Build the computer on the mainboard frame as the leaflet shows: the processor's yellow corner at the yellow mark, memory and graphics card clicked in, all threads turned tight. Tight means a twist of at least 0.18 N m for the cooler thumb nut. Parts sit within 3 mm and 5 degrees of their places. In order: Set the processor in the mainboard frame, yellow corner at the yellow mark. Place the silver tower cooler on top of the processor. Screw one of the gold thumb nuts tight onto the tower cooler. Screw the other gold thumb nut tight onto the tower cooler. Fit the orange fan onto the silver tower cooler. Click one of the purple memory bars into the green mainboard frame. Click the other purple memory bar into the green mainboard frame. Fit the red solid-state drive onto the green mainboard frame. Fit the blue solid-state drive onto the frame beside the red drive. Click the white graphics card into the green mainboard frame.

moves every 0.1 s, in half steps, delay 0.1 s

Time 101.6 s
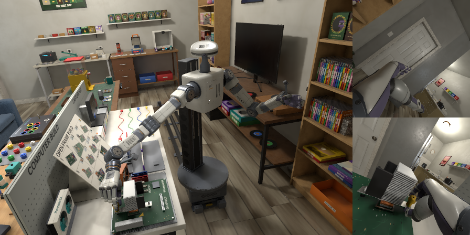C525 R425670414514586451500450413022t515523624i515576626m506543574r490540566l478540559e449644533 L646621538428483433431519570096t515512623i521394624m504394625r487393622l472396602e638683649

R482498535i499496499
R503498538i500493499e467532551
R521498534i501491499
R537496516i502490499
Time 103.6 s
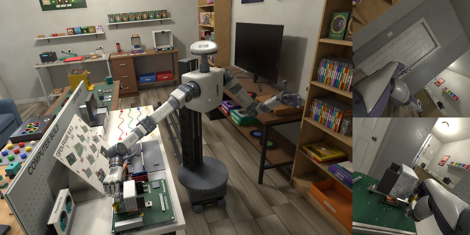C525 R430670417514586450499450413017t515522624i516564624m506543574r490540566l478540559e444648540 L647621538428483433431519570096t515512623i521394624m504394625r487393622l472396602e638683649

R473504474i500505501
R463498493i499506501
R461500509i498505500
R469500526
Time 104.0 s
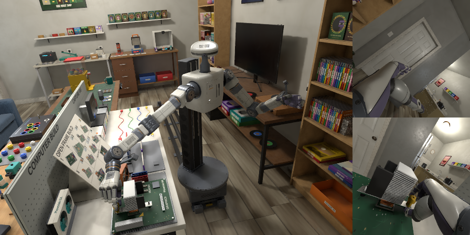C525 R425670414514586451500450413022t515523624i515575626m506543574r490540566l478540559e448643533 L646621538428483433431519570096t515512623i521394624m504394625r487393622l472396602e638683649

R480500536i499496499
R493498529i500493499
Ri501491499
Ri501492499
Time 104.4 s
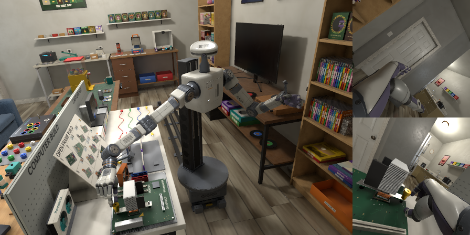C525 R422670419514586451499450413021t515522624i514573625m506543574r490540566l478540559e444646538 L646621538427483433431519570096t515512623i521394624m504394625r487393622l472396602e638683649

Ri501494500
Ri501496500
R510502506
R527502516
R538500513i501499500
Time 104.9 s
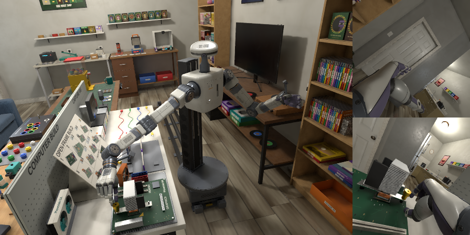C525 R422670419514586450499450413019t515522624i514569625m506543574r490540566l478540559e444647539 L646621538427483433431519570096t515512623i521394624m504394625r487393622l472396602e638683649

R548500494e492504510
R538498478i501503501
Ri500506501
Ri500507501
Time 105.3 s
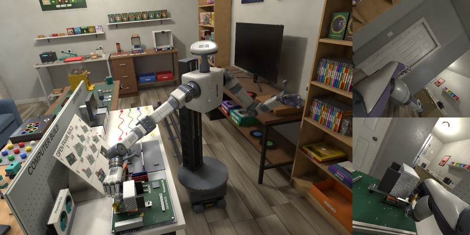C525 R430670419514586451500450413017t515522624i516565624m506543574r490540566l478540559e442648542 L646621538428483433431519570096t515512623i521394624m504394625r487393622l472396602e638683649

Ri499503500
hold
R500500498i499502500
R491502482
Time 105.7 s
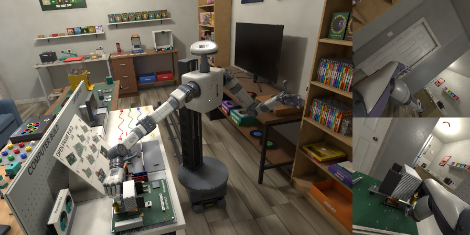C525 R430670418514586451500450413019t515523624i516570625m506543574r490540566l478540559e443648541 L646621538428483433431519570096t515512623i521394624m504394625r487393622l472396602e638683649

R481500472
R466500479i498504501
R455502494i497505501
R462502505i497503500
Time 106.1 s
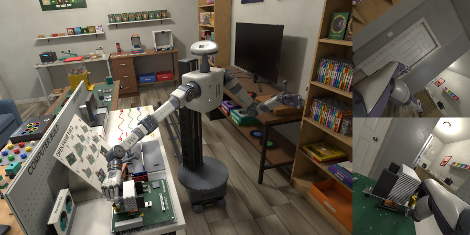C525 R427670414514586451500450413021t515523624i516574626m506543574r490540566l478540559e447643534 L647621538428483433431519570096t515512623i521394624m504394625r487393622l472396602e638683649

R477500508i497497499
Ri499495499
R502498500i500495499
Ri500495499
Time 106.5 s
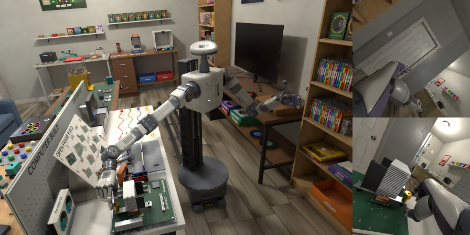C525 R423670415514586451499450413022t515522624i514575626m506543574r490540566l478540559e447643534 L646621538427483433431519570096t515512623i521394624m504394625r487393622l472396602e638683649

R502500508i501494499
R500500527i501494500
R509500537e473542550
R527496535i502489499
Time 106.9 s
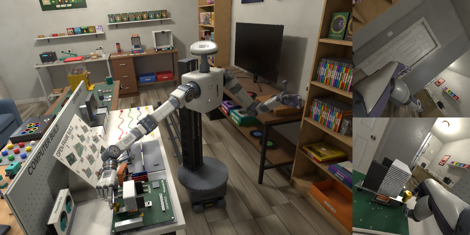C525 R423671417514586451499450413024t515522624i513578626m506543574r490540566l478540559e445644537 L646621538427483433431519570096t515512623i521394624m504394625r487393622l472396602e638683649

R535494524i503482498
Ri504474498
R528488512i505468497
Ri506464496
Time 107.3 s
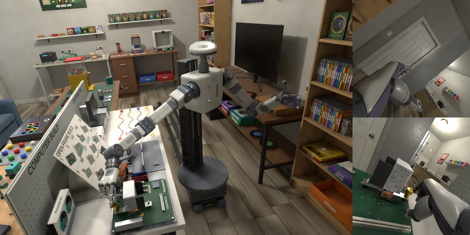C525 R424672420513586451496451413030t515522624i511591625m506543574r490540566l478540559e442649543 L645621537427483433431519570096t515512623i521394624m504394625r487393622l472396602e638683649

Ri507460495
Ri507457493
Ri507455491
Ri508453489
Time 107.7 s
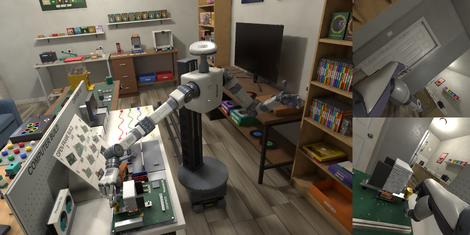C525 R423671420513586451495451413028t515522624i512588626m506543574r490540566l478540559e442649543 L645621537427483433431519570096t515512623i521394624m504394625r487393622l472396602e638683649

hold
hold
hold
hold
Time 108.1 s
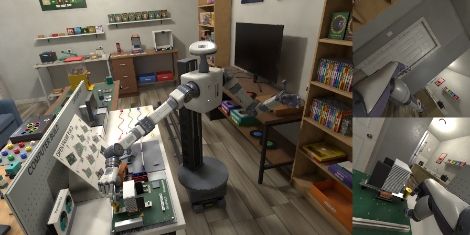C525 R423671421512586450495450414022t515522624i513576626m506543574r490540566l478540559e441650543 L645620538427483433431519570096t515512623i521394624m504394625r487393622l472396602e638683649

R521496495
R510494483
R502496475
R499500478i505475491
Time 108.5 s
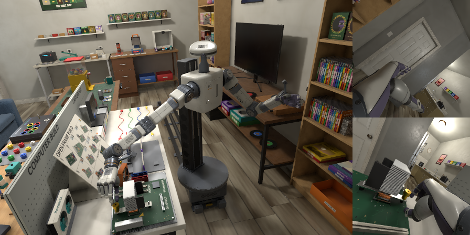C525 R422670419513585449496450414017t515523624i515567624m506543574r490540566l478540559e443647540 L645620538427483433431519570096t515512623i521394624m504394625r487393622l472396602e638683649

R497504486i503484493
R490498494i499513506
Ri497523509
R496498499i496524508
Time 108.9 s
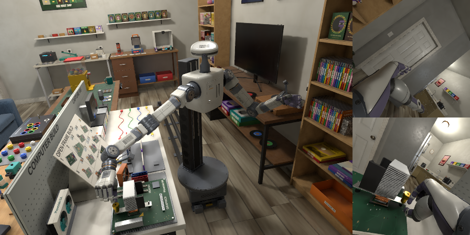C525 R421670415514586451499450413009t515523624i519549619m506543574r490540566l478540559e448642533 L646621538428483433431519570096t515512623i521394624m504394625r487393622l472396602e638683649

Ri496522505
hold
Ri499504500
Ri500499500
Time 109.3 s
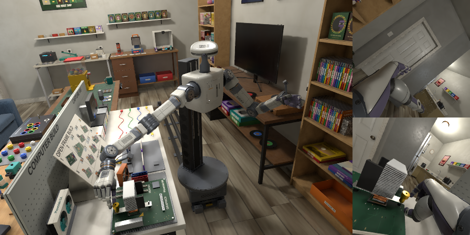C525 R421670415514586451500450413021t515522624i515573626m506543574r490540566l478540559e448641532 L646621538428483433431519570096t515512623i521394624m504394625r487393622l472396602e638683649

hold
R500502500
hold
hold
hold
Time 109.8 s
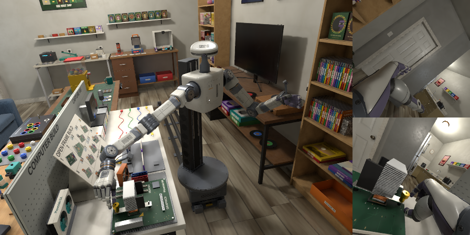C525 R421670415514586451500450413020t515522624i515572625m506543574r490540566l478540559e448641532 L646621538427483433431519570096t515512623i521394624m504394625r487393622l472396602e638683649

R501500498505508488500i500499500
R503498495510514475500t501505499i501494499m500500499r500500499
R502496493512520466500t501500500i500499500m500501500r500500501
R502496493513524462500t501507499i501493499m500501499r500500499l501500499
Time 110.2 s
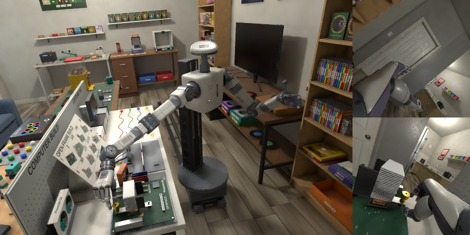C525 R421670415521586453489455411017t515524624i515569625m506543574r490540566l478540559e449640531 L646621538428483433431519570096t515512623i521394624m504394625r487393622l472396602e638683649

R503498495513524460500t500498500i500501500m500500501r500500501l501499500
R503498495510524458500t500504500i500495499m499500500r500500499l501500499
R505498495508524457500t499497501i499503501m500500501r500500501l500500501
R505498495508524457500
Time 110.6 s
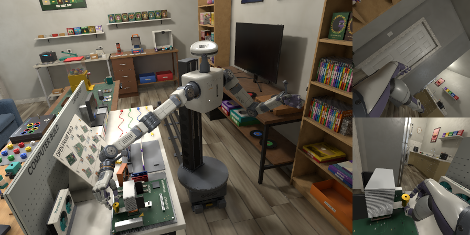C525 R423669414539580455460471413014t515526624i515567625m506543574r490540566l479539559e451636528 L646621538428483433431519570096t515512623i521394624m504394625r487393622l472396602e638683649

R503500497506524457500
R503500497504524458500t500499500i500501500
R505502497502524458500
R505500497500524457500
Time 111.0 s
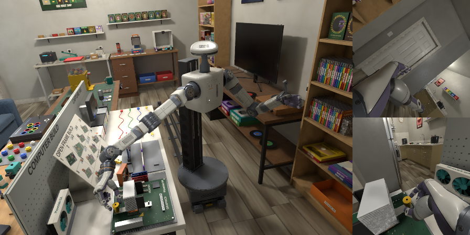C525 R424668413554568450440489421018t515524624i515570626m507544574r490540566l479539560e451638529 L646621538427483433431519570096t515512623i521394624m504394625r487393622l472396602e638683649

R506502499499522461500
R504502499498518467500t500505500i500494500
R502500500499512480500
Rt500505500i500494500
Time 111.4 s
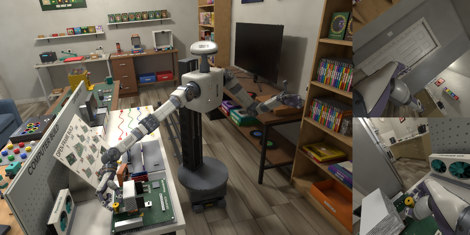C525 R425668412561554442429504429013t515527624i515566626m507544574r490540566l479539560e449641532 L646621538427483433431519570096t515512623i521394624m504394625r487393622l472396602e638683649

Rt500504500i500498500
Rt500504500
Rt500506498i501490497r500500499l500500499
Rt502519493i504476491m500500497r500500497l500500497
Rt504531486i507465484
Rt504533485i507464482m500500497r500500497l501500497
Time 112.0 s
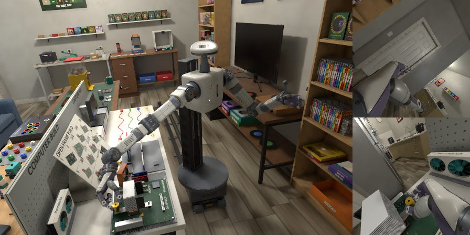C525 R425668412561554442429504430008t515531624i515564625m507544572r490540564l478539558e449642532 L646621538427483433431519570096t515512623i521394624m504394625r487393622l472396602e638683649

R500500502500504500500t504533485m500500497r500500497l501501498e488500511
R500500502500508500500i507465483m500500497r500500497l501501498
R500500502500514500500m500500497r500500497l500501498
R500500502500520500500m500500497r500500497l500500498
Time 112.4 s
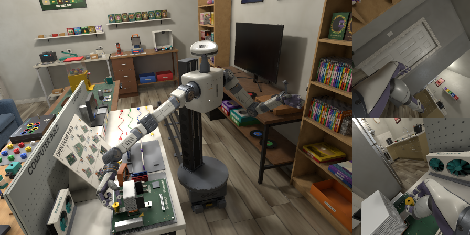C525 R425668412558554439425504433008t515531624i515563625m507544569r490540561l479540555e446642535 L646621538427483433431519570096t515512623i521394624m504394625r487393622l472396602e638683649

R501500504500524500500
R503500503500524500500m500500497r500501497l500501498
R500500502500520500500
R500500502500516500500t506531486m500500497l500501498
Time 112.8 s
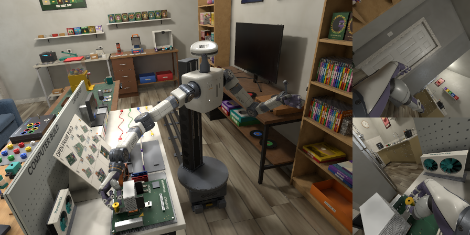C525 R426668412548555431416504445007t513532623i516564626m507544566r490541558l479541553e441641540 L646621538428483433431519570096t515512623i521394624m504394625r487393622l472396602e638683649

R500500502500516500500e492494508
R500502502500520500500i507464482m500501498r499501499
R500502502500524500500
R499502502500526498500
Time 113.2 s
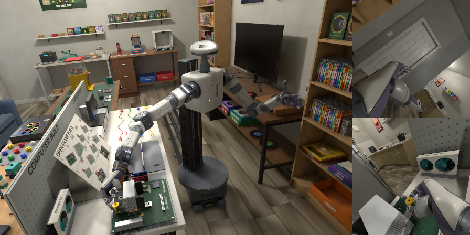C525 R426668412540555427411504454007t513533623i516565626m507545563r490541557l478542551e440640541 L646621538427483433431519570096t515512623i521394624m504394625r487393622l472396602e638683649

R499500502500518500500t508530487r500502499
R496500501500510500500
hold
hold
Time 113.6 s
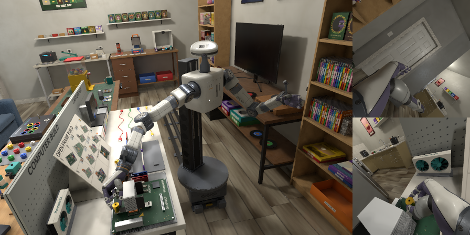C525 R426668412533554423407504463007t512533623i515565626m507545563r490543556l478542551e440642541 L646621538428483433431519570096t515512623i521394624m504394625r487393622l472396602e638683649

hold
Rt505516495i503480493
Rt500501500i500500501
Rt500498500i500502500
Rt500496500i500504500
Rt501494500i500506499m500500502r500499502l500499502
R500502498t502494500i500505499m500499507r500500504l500499504
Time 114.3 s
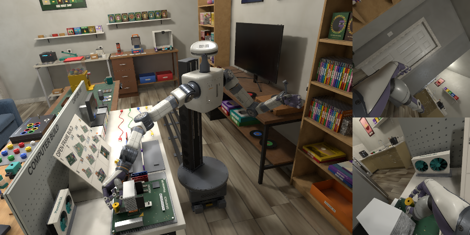C525 R425668413533554423407504463013t512528623i515568626m507545563r490543556l478542551e440642541 L646621538427483433431519570096t515512623i521394624m504394625r487393622l472396602e638683649

Rt503495501i500502499m500498508r500499504l500499503
Rt502498501i500499500m499499507r500498506l501499505
R500498500500496500500m499500505r500498505
R500500500500488500500r500500503l501499504
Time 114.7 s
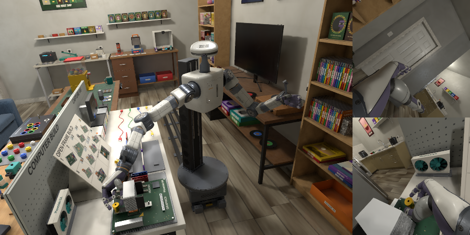C525 R425668412532554423407504464019t515523624i515571625m507543571r490542561l478540555e440642541 L646621538427483433431519570096t515512623i521394624m504394625r487393622l472396602e638683649

R498502499500478500500r500500502l500500502
R496502499500470500500m500500501r500500502
R495498497500470500500l500500501
R496498499500478500500r500499501
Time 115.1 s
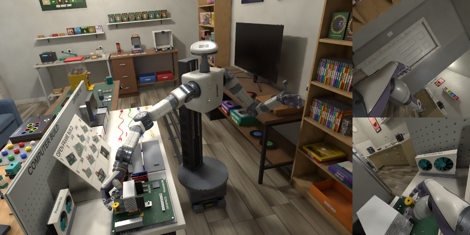C525 R425668412545554429414504449019t515523624i515570626m506543574r490541565l478540559e440639540 L646621538427483433431519570096t515512623i521394624m504394625r487393622l472396602e638683649

R498498499500484500500
R500500498500484500500
R499500496500480500500
R499502496500478500500
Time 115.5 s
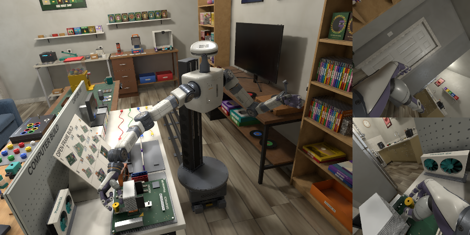C525 R425668412553554435421504439019t515523624i515570626m506543574r490540566l479539560e443640537 L646621538428483433431519570096t515512623i521394624m504394625r487393622l472396602e638683649

R500500498498478500500
R500500500499486502500
R500498500500494502500
hold
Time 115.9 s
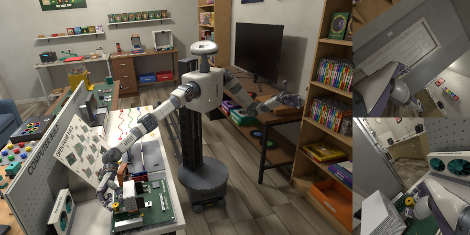C525 R425668412561554441429504430019t515523624i515570626m506543574r490540566l479539560e447640533 L646621538428483433431519570096t515512623i521394624m504394625r487393622l472396602e638683649

Rt500505500i499493500
R500502500
Rt500505500i500493499
Rt500505500i500497499
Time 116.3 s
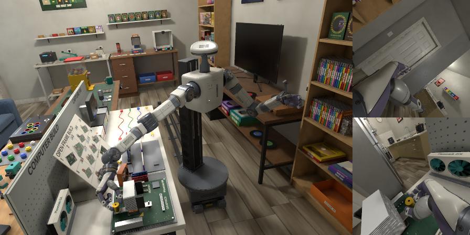C525 R425668412561554442429504430013t515527624i515566626m506543574r490540566l479539560e447640533 L646621538428483433431519570096t515512623i521394624m504394625r487393622l472396602e638683649

Rt500504500
Rt500501499i500496499
Rt501514496i503482495m500500498r500500499l500500498
Rt503527490i506469488m500500497r500500497
Rt504534485i507463482m500500497l501500497
R500500502500504500500m500500497r500500497
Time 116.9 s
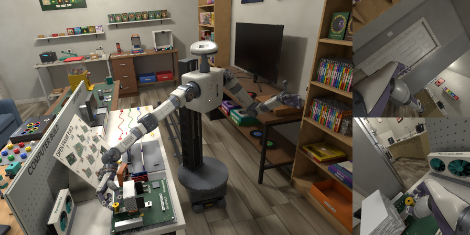C525 R425668412561554442429504430008t515530624i515564625m506543572r490540564l478539558e447640533 L646621538427483433431519570096t515512623i521394624m504394625r487393622l472396602e638683649

R500500502500510500500t504534484m500500497r500500497l501501498
R501498504500514500500m500500497l501500498
R501498504500518500500m500500497r500500497l500500498
R500498502500524500500
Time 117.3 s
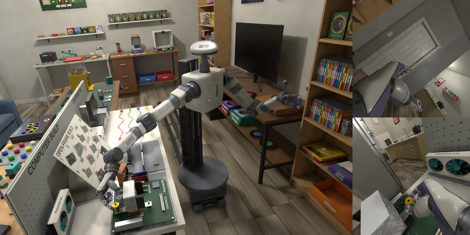C525 R425668412557555438425504434008t515531624i516564626m506544569r490540561l479540556e444640536 L646621538427483433431519570096t515512623i521394624m504394625r487393622l472396602e638683649

R503498503500524500500t504533485i506464482m500500497r500501497l500500498
R502498501500520500500
R500500502500516498500m500500497r500501498l500501498
R500500502500516498500
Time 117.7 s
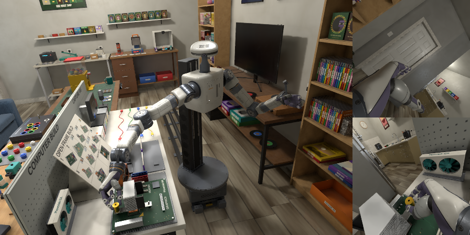C525 R426668412546555430415504447007t513532623i516564626m506544565r491541558l479540553e439637540 L646621538427483433431519570096t515512623i521394624m504394625r487393622l472396602e638683649

R500500502500520500500t507531486i507463481m500501498r499501499
R500500502500524500500
R500500502498524500500m500501499r499501499l500501499
R499500502498518500500e500502498
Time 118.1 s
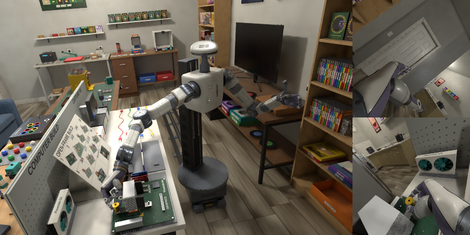C525 R426668412537554425409504458007t512533623i515565626m506545563r490542557l478541552e439638541 L646621538428483433431519570096t515512623i521394624m504394625r487393622l472396602e638683649

hold
Rt510531487i507463482r500501499
hold
Rt510529487i507465483
Rt504515495i502482494
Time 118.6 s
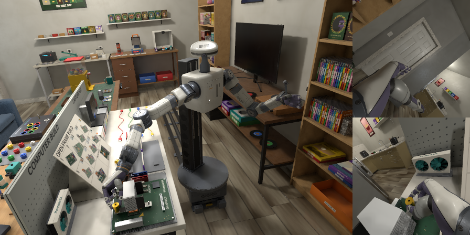C525 R426668412533554423407504463007t512533623i516565626m506545563r490543556l478542551e439638541 L646621538428483433431519570096t515512623i521394624m504394625r487393622l472396602e638683649

Rt499500500i499500500r500499500
Rt500498500i500502500
Rt500496500i500504500
Rt501494500i500506499m500499503r500499502l500499502
Rt503493501i500504499m500499506r500499506l500499503
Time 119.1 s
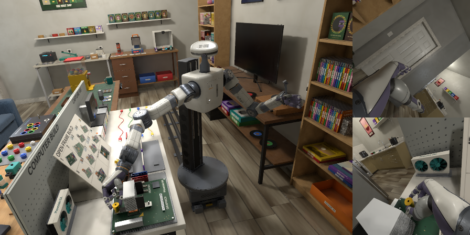C525 R425668413533554422407504464014t512528623i515569626m506545563r490541556l478541552e439638542 L646621538427483433431519570096t515512623i521394624m504394625r487393622l472396602e638683649

Rt503495501i500502499r500499505
Rt503498501i500499500m500500506l501499505
R500500500500496500500m500500506r500500502
R500500498500492500500m500500505r500500502l500500503
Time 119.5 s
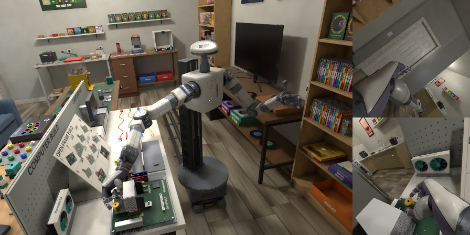C525 R426668412533554422407504464019t515523624i515571625m506544570r490540561l478540556e439638541 L646621538427483433431519570096t515512623i521394624m504394625r487393622l472396602e638683649

R498500499500488500500m500500502r500500502l500500502
R500500498500484500500m500500502r500500502
R498502499500478500500m500500501r500500502
R498500499500474500500r500500502
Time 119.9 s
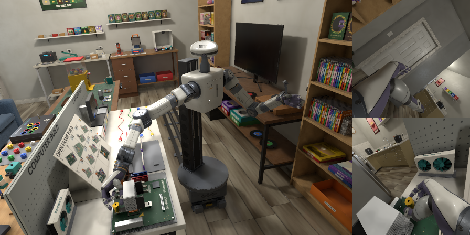C525 R426668412541554427412504453018t515523624i515570626m506543574r490540564l478540559e439636541 L646621538427483433431519570096t515512623i521394624m504394625r487393622l472396602e638683649

R496498499500478500500r500500502l501499501
R498498499500484500500
R498500499500486500500
R498500499500482500500
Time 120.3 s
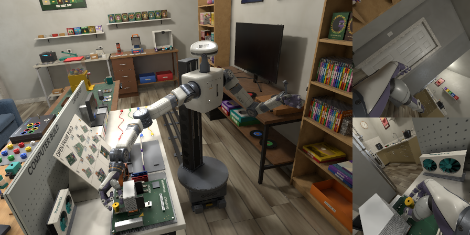C525 R425668412551554433419504442018t515523624i515570626m506543574r490540566l479539560e440636539 L646621538428483433431519570096t515512623i521394624m504394625r487393622l472396602e638683649

R498502499500480500500
R500502498500478500500
R501502498500480502500
R501498498500488502500
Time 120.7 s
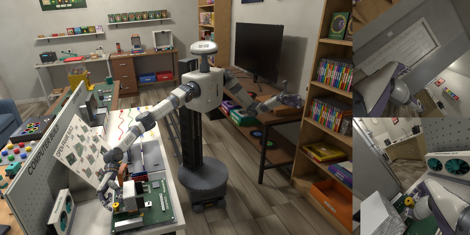C525 R425668412560554441428504431018t515523624i515570626m506543574r490540566l479539560e446639534 L646621538428483433431519570096t515512623i521394624m504394625r487393622l472396602e638683649

hold
R498498500500498500500
Rt500505500i500494500
R500500500
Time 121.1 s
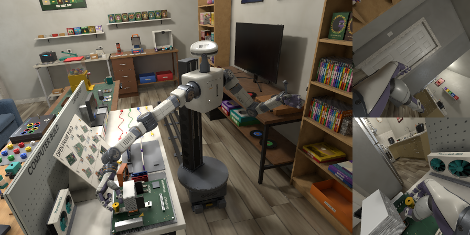C525 R425668412561554442430504429017t515524624i515569626m506543574r490540566l479539560e447638532 L646621538427483433431519570096t515512623i521394624m504394625r487393622l472396602e638683649

Ri500494500
Rt500504500i500499500
Rt500504500
hold
Rt500508498i501487497m500500499r500500499l500500499
Rt502521492i504473490m500500497r500500497l500500498
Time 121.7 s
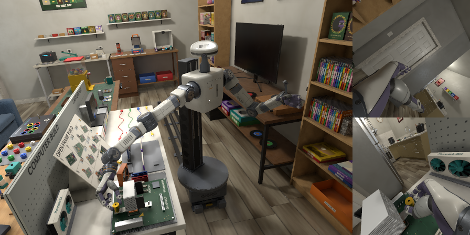C525 R425668412561554442429504429008t515531624i515564626m506543572r490540564l479539558e447638533 L646621538427483433431519570096t515512623i521394624m504394625r487393622l472396602e638683649

Rt504533485i507463482l501500497
Rt504533485i507464482m500500497r500500497
R500500500500502500500t504534484i507464482m500500497r500500497l501501497
R500500502500506500500m500500497r500500497e483492514
R500500502500510500500m500500497r500500497l500500498
R500500502500514500500m500500497r500500497l500500498
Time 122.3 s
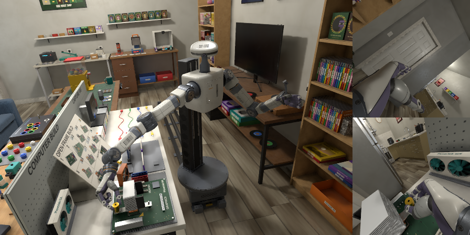C525 R425668412559554440427504431008t516531624i516564625m507544569r490540561l479540555e444637535 L646621538427483433431519570096t515512623i521394624m504394625r487393622l472396602e638683649

R500500502500520500500
R501500504500524500500m500500497r500501497l500501498
R503500503500524500500e478478520
R502500501500518500500
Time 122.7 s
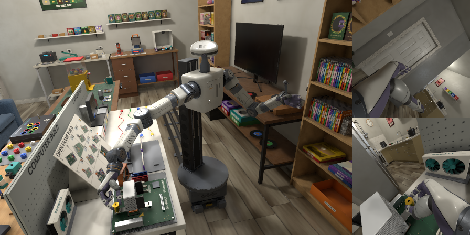C525 R426668412550555433419504442007t514532623i516564626m507544565r490540558l479540553e439633539 L646621538428483433431519570096t515512623i521394624m504394625r487393622l472396602e638683649

R500500502500516498500t505532486m500501498r499501499l500501499
R500500502500518500500e496504507
R500502502500520500500
R500502502500524500500t507531486m500501499r500502499l500501499
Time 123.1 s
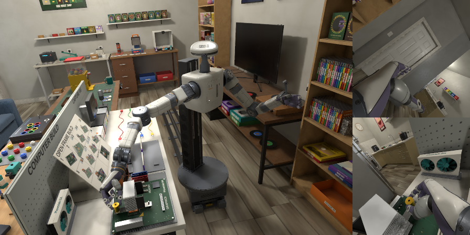C525 R426668412542555428412504452007t513533623i516565626m507545563r490541557l478541552e438633541 L646621538427483433431519570096t515512623i521394624m504394625r487393622l472396602e638683649

R499500502500524500500
R498500500500516500500
hold
hold
